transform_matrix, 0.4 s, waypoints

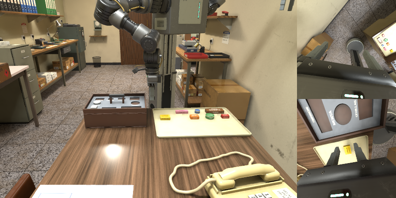R 319 -459 131, 0 0 -100, -82 57 0, 44. L 539 376 567, 0 0 -100, 0 -100 0, 110. Base. Camera 1045 -1031 489, -74 56 -37, 60 80 0
right matrix: -0.566 -0.825 -0.004 0.319 -0.825 0.566 0.001 -0.459 0.002 0.004 -1.000 0.131; gripper: 0.044
left matrix: 1.000 0.000 0.000 0.539 0.000 -1.000 0.001 0.376 0.000 -0.001 -1.000 0.567; gripper: 0.110
base: 0.000 0.000 0.000

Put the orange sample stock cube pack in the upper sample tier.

right matrix: -0.559 -0.829 -0.004 0.407 -0.829 0.559 0.000 -0.340 0.003 0.003 -1.000 0.079
left matrix: 1.000 0.001 -0.001 0.538 0.001 -1.000 0.000 0.377 -0.001 0.000 -1.000 0.567
base: 0.000 0.000 0.001
